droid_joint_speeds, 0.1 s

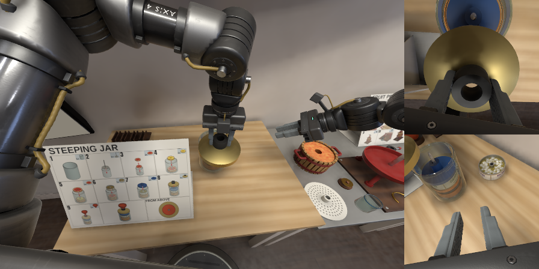R joints 101 64 -99 112 -40 20 -101, 534 -248 209, 26 72 -64, 94 -34 -1, 26. L joints 124 -3 -104 99 -68 31 13, 441 -23 238, -1 0 -100, -1 -100 0, 46. Torso joints 700. Base. Head 5 45. Camera 130 7 578, 70 6 -71, 9 -100 0

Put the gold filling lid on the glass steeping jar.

[0.01, 0.01, 0.01, 0.02, -0.01, 0.00, 0.01, 0.77, -0.11, -0.03, -0.14, -0.41, -0.11, -0.01, 0.25, 0.67, -0.004, 0.000, 0.000, 0.00, 0.00, 0.00]
